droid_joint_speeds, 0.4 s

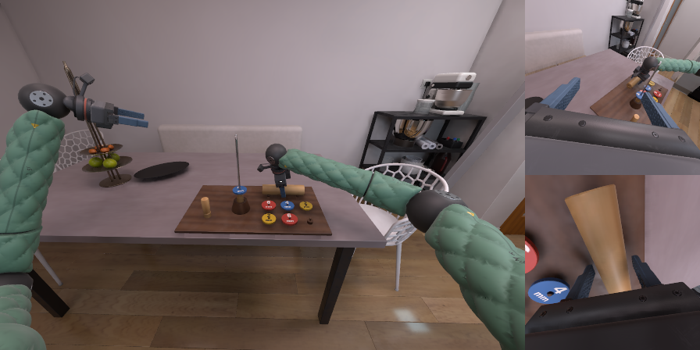R joints 84 10 -83 83 -116 97 -34, 865 139 42, 29 -13 -95, 93 25 25, 67. L joints 21 61 32 112 -80 80 -19, 625 601 383, 76 -57 -31, -62 -78 -7, 110. Torso joints 454. Camera 149 32 492, 85 25 -46, 28 -96 0

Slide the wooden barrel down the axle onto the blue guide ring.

[0.00, -0.01, -0.02, -0.01, -0.01, 0.00, -0.01, 0.67, 0.00, 0.00, 0.00, 0.00, 0.00, 0.00, 0.00, 0.00, 0.000]
